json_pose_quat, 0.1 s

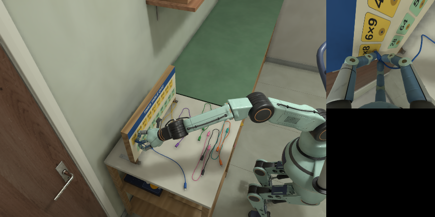R 722 394 183, 75 13 -65, -66 15 -74, 11, tips 0 -20 147, 10 5 145, -9 5 145. Base. Camera 259 963 1198, 33 -59 -73, -90 -43 -6
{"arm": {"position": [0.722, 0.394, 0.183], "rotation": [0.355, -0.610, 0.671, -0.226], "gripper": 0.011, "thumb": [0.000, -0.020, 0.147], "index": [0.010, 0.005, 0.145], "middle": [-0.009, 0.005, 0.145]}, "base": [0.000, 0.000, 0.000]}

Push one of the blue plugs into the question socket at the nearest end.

{"arm": {"gripper": 0.000, "thumb": [0.000, -0.020, 0.146], "index": [-0.003, -0.002, 0.139], "middle": [0.004, -0.002, 0.138]}}
